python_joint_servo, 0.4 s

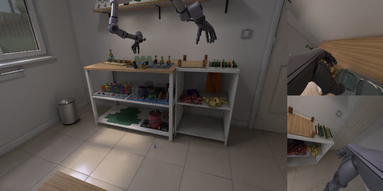R joints -42 67 107 27 -23 42, 354 -517 1130, 0 0 -100, 100 0 0, 96, tips 15 -12 123, 26 105 124, 5 106 125, -16 106 122, -40 102 103. L joints -18 6 91 -31 -80 104, 266 418 994, 0 0 -100, 9 -100 0, 64, tips 15 -7 124, 24 -86 125, 5 -86 125, -11 -40 66, -27 -37 59. Torso joints 783. Base. Camera -526 -1335 1206, 40 83 -37, 89 -46 -6
right.servo_j([-0.730, 1.174, 1.861, 0.471, -0.406, 0.730])
right.gripper.move(0.096)
right.move_thumb(0.015, -0.012, 0.123)
right.move_index(0.026, 0.105, 0.124)
right.move_middle(0.005, 0.106, 0.125)
right.move_ring(-0.016, 0.106, 0.122)
right.move_little(-0.040, 0.102, 0.103)
left.servo_j([-0.317, 0.110, 1.595, -0.545, -1.391, 1.818])
left.gripper.move(0.064)
left.move_thumb(0.015, -0.007, 0.124)
left.move_index(0.024, -0.086, 0.125)
left.move_middle(0.005, -0.086, 0.125)
left.move_ring(-0.011, -0.040, 0.066)
left.move_little(-0.027, -0.037, 0.059)
torso.move(0.783)
base.move(0.000, 0.000, 0.000)

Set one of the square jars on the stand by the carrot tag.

left.servo_j([-0.304, 0.112, 1.538, -0.548, -1.351, 1.840])
left.gripper.move(0.059)
left.move_thumb(0.015, -0.010, 0.124)
left.move_index(0.024, -0.083, 0.125)
left.move_middle(0.005, -0.083, 0.125)
left.move_ring(-0.011, -0.040, 0.067)
left.move_little(-0.027, -0.037, 0.060)
